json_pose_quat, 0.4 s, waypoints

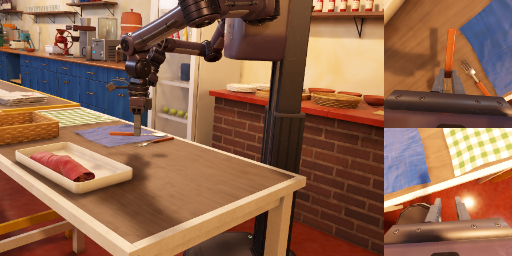R 469 -263 101, 34 24 -91, 45 -89 -7, 30. L 455 211 66, 0 0 -100, -3 -100 0, 15. Base. Camera 405 1418 362, -10 -97 -22, -99 9 5
{"right": {"position": [0.469, -0.263, 0.101], "rotation": [0.082, -0.952, -0.218, -0.199], "gripper": 0.030}, "left": {"position": [0.455, 0.211, 0.066], "rotation": [0.001, -1.000, 0.017, 0.000], "gripper": 0.015}, "base": [0.000, 0.000, 0.000]}

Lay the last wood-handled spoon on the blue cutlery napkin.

{"left": {"position": [0.460, 0.166, 0.070], "rotation": [0.002, -0.966, 0.259, -0.001], "gripper": 0.010}}
